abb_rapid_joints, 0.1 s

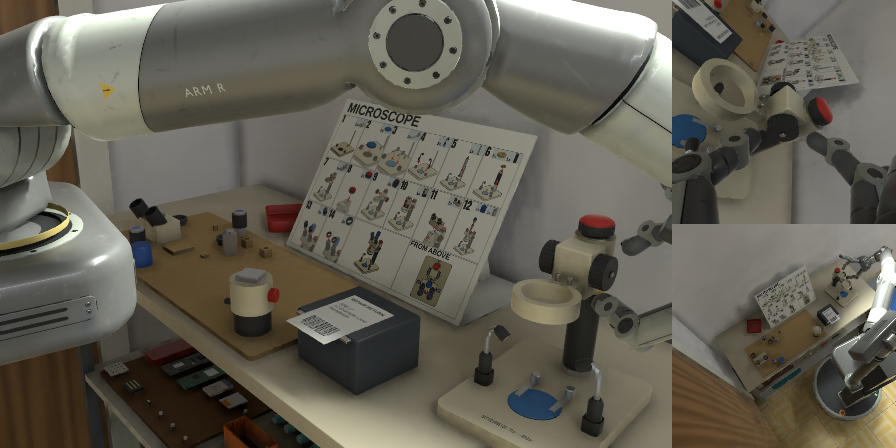R joints 47 72 8 50 2 129 -136, 637 -250 178, 16 92 -34, 69 14 71, 51, tips 0 -38 176, 30 124 158, 0 36 178, -30 119 162. Torso joints 734. Base. Camera 15 -653 473, 50 80 -34, 85 -53 1
MoveAbsJ [47.0,71.6,7.9,50.3,1.5,128.9,-136.2], vmax, fine, tool0;
g_MoveTo 51.2;
Set_thumb [0.0,-38.5,175.8];
Set_index [30.3,123.8,157.8];
Set_middle [0.0,36.0,177.9];
Set_ring [-30.3,119.3,161.7];
Set_torso [733.7];
Set_base [0.0,0.0,0.0];

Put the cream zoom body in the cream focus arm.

MoveAbsJ [47.2,71.8,7.7,44.2,-2.5,132.4,-135.3], vmax, fine, tool0;
g_MoveTo 51.5;
Set_thumb [0.0,-37.8,175.7];
Set_index [30.3,124.8,156.8];
Set_middle [0.0,35.8,177.9];
Set_ring [-30.3,122.3,158.7];
